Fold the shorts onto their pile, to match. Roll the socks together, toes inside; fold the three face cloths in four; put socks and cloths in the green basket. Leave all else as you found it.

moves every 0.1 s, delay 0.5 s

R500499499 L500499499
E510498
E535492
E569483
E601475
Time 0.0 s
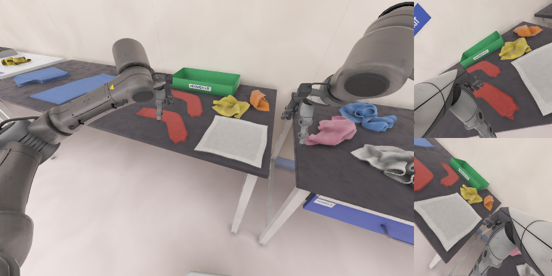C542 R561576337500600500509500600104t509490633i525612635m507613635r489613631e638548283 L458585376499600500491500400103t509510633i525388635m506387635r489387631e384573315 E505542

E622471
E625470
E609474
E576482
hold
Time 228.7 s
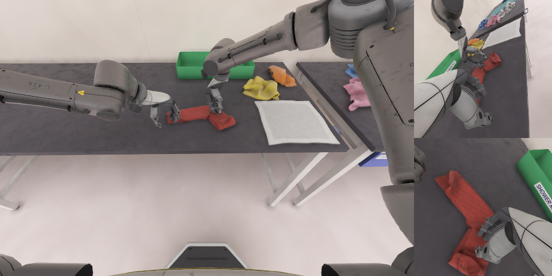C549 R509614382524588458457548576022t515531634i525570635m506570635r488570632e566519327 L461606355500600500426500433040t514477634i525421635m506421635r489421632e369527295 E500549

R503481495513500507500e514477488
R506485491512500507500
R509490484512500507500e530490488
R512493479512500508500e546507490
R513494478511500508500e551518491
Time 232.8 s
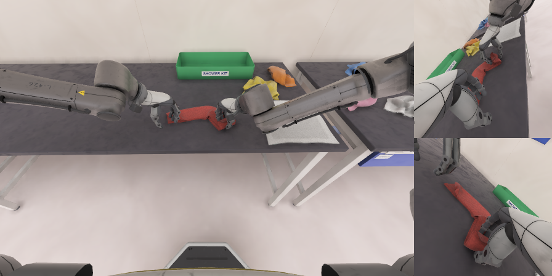C549 R516620370495599509451489586035t514522634i525574636m506574635r488574632e607533317 L461606356500600500426500433040t514477634i525421635m506421635r489421632e369528296 E500549

R499503502495500498500t503530490i498484495m500491497
R498501503489500494500t503533486i498481493m500489497r500497500
R498499503485500491500t502525489i498484494r500497500e456455510
R498498503483501490500t501521491i498485495r500497500
R498497504483501490500t501516494i498488497m499494499r500496500e445459507
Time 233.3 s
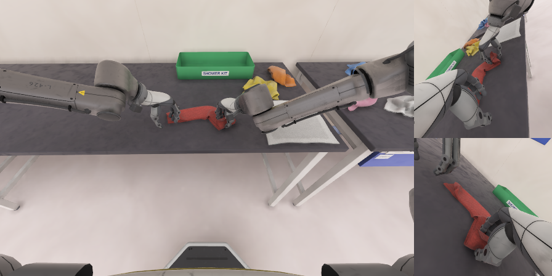C549 R516620371495599510451489586028t515527634i525570635m506572635r488570632e606533317 L461606356500600500426500433040t514477634i525421635m506421635r489421632e369528296 E500549

R498497505483500490500t500509497i499492498m499495500r500495500e450475507
R499497505483500490500t499503500i500496500m500497501e456489508
R498497504483500489500t499501501i500497500m500498501r500496500e464504511
R497497503482500489500t499494502i501506501m501505501r500505500e471517513
R497498502482500490500t498491502i500510501m500508501r500509499
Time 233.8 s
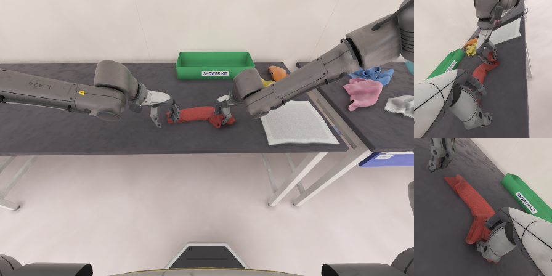C549 R515620372505599491451511587004t518543631i524562633m507564633r488564632e592518320 L461606356500600500426500433040t514477634i525421635m506421635r489421632e369528296 E500549

R497499502485500492500t498491501i500511501m500509500
R499499501492500495500t499495501i500506501m500507501r500505500
Rt500501500i501504501m500507501
Rt500502500
R501499499500500500500m500505502
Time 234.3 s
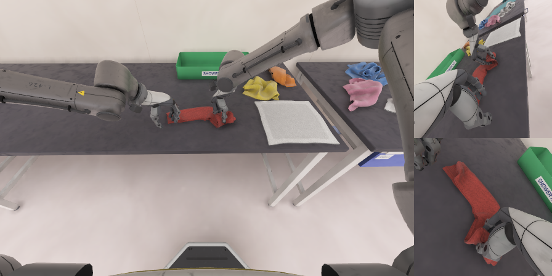C549 R515619373523588458457548577010t516537634i525563635m506564635r488562632e572513324 L461606356500600500426500433040t514477634i525421635m506421635r489421632e369527295 E500549

hold
Rm501504502
hold
Ri500501500m501503501
Rm500502501
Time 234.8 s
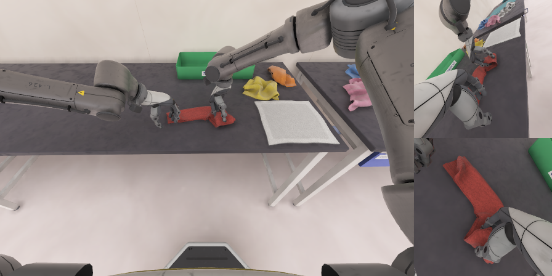C549 R514618374528582450460558571021t515532634i525569635m506569634r488569632e566519327 L461606356500600500426500433040t514477634i525421635m506421635r489421632e369528296 E500549

R501500501i500500501
R500497504
R498495506i500499500m500502501
R497495508m500501501
R496495509502500501500m500499500
R496495509m500497499
R497492506505500503500
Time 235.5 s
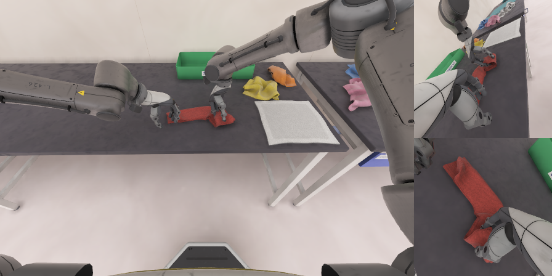C549 R514617374528581449460558571022t515532634i525570636m507570636r488569632e566519327 L461606356500600500426500433040t514477634i525421635m506421635r489421632e369528295 E500549

R500487502510500505500
R502482499514500507500e519473487
R503481496515500508500e518471486
R504484494516501509500
R508491489516501509500e524478484
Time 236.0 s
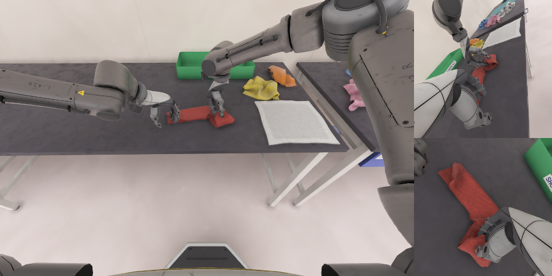C549 R511615379528583451459556572021t515532634i525569636m507570636r488569632e564520327 L461606355500600500426500433040t514477634i525421635m506421635r489421632e369527295 E500549

R510496483515500509500e535491486
R511498480515499509500e547507489
R510499480515499510500e554521492
R510499481515500510500
R510499482515500510500
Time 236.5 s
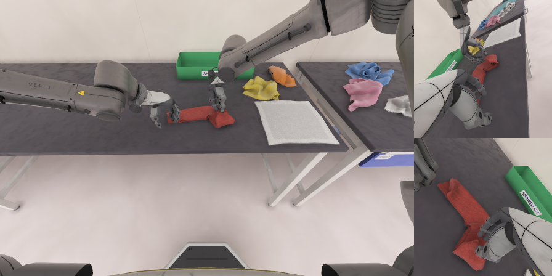C549 R512608379516595474454531583021t515532634i525569636m507569636r488569632e573507321 L461606355500600500426500433040t514477634i525421635m506421635r489421632e369528295 E500549

R510499483516500510500
R509499487513501508500
R506499494507501504500
hold
hold
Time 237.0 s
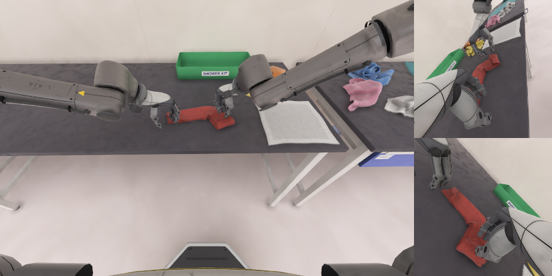C549 R516607371500600501451499587021t515532634i525569636m507569636r488569632e596511315 L461607356500600500426500433040t514477634i525421635m506421635r489421632e369528295 E500549

hold
hold
hold
R501499500
hold
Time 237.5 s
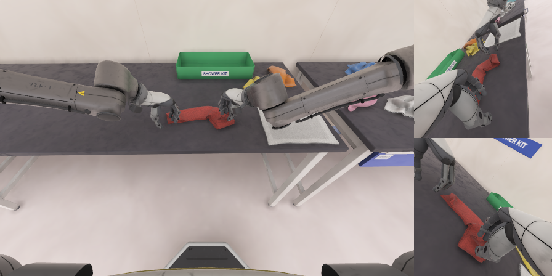C549 R518607367491598516452482586021t515532634i525569636m507569636r488569632e611525311 L461607356500600500426500433040t514477634i525421635m506421635r489421632e369528296 E500549

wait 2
R500504499501501501500
R499510499503501502500
R498516500504502502500e501522506
R499518500504502502500
R499518499503502501500
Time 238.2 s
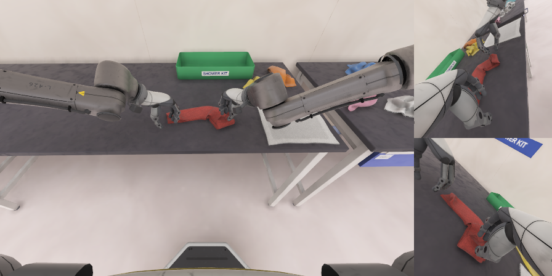C549 R518607367491598515452483586021t515532634i525569636m507569636r488569632e612525311 L461607356500600500426500433040t514477634i525421635m506421635r489421632e369528296 E500549

R500516499
R500513499
R501509499
R500504499
hold
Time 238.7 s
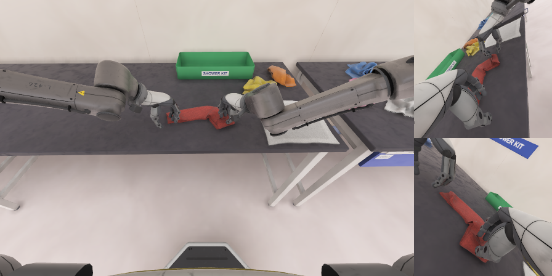C549 R517612368489597520455477586021t515532634i525569636m507569636r488569632e612532313 L461606356500600500426500433040t514477634i525421635m506421635r489421632e369528295 E500549

hold
hold
hold
hold
R501500499
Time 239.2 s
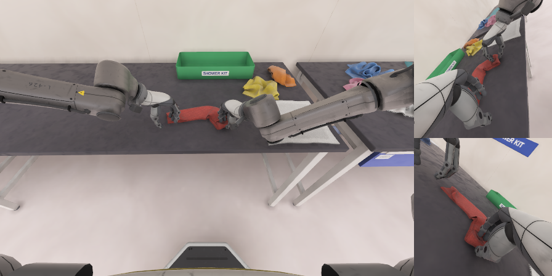C549 R517618368489597521455476586020t515532634i525569636m507569636r488569632e612539314 L461606356500600500426500433040t514477634i525421635m506421635r489421632e369528295 E500549

hold
R500501499
hold
Rm499500499
hold
R501500499
R501501499
hold
Ri500499500
Rm501499501
hold
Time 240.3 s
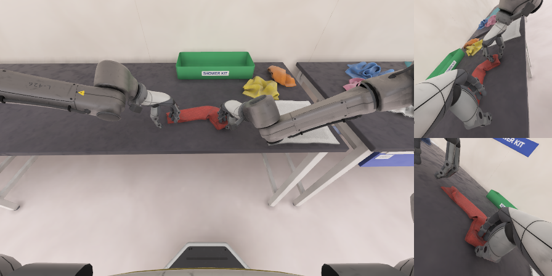C549 R517619368489597521455476586020t515532634i525569636m506569635r488569632e612539314 L461606356500600500426500433040t514477634i525421635m506421635r489421632e369528296 E500549

Rr500501500
hold
Rt500502500i500497500m500498500r500498500
R500500500t501506500i500494500m500494500r500495500
R499500501r500495500
R499500501t501505500i500494500m500494500r500494500
R499501501t501505500i500493500m500494500r500494500
R499501501t501505500i500493500m500494500r500494500
R499501501t501506499i499492499m500494499r500494500
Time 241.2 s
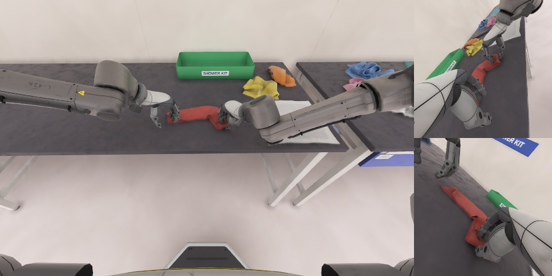C549 R517619368489597521455476586018t516533634i525567636m507568636r488569632e613540314 L461606356500600500426500433040t514477634i525421635m506421635r489421632e369528296 E500549

R499501501t501507499i499492498m500493499r500494500
Rt501507499i499492498m500493499r500494499
Rt501503499i499497499r500494499
R500502499t501512496i498493497m499496498
Rt504529489i496484494m499492496
